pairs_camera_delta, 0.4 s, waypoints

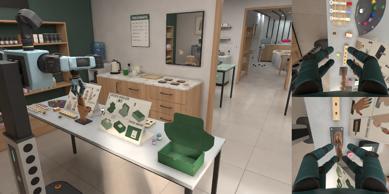R -546 -29 1649, 5 91 41, 59 -36 73, 32, tips 19 -24 131, 19 24 131, -19 12 133, -19 -13 133. L -913 -159 1818, 1 95 30, 55 -26 79, 32, tips 19 24 131, 19 -24 131, -19 -24 131, -19 24 131. Base. Camera 1515, -1 -95 -30

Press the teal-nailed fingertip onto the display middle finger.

R: position x=+1 y=+11 z=+3 rotation rx=+0.8 ry=+0.1 rz=-0.5 grip=-1 index index_x=+0 index_y=+0 index_z=+0 middle middle_x=+0 middle_y=-11 middle_z=-4 ring ring_x=+0 ring_y=+11 ring_z=-3 | L: position x=+0 y=+0 z=+0 grip=+1 index index_x=+0 index_y=-1 index_z=+0 middle middle_x=+0 middle_y=+0 middle_z=+0 ring ring_x=+0 ring_y=+0 ring_z=+1 | base forward=+0 left=+0 turn_left=+0.0
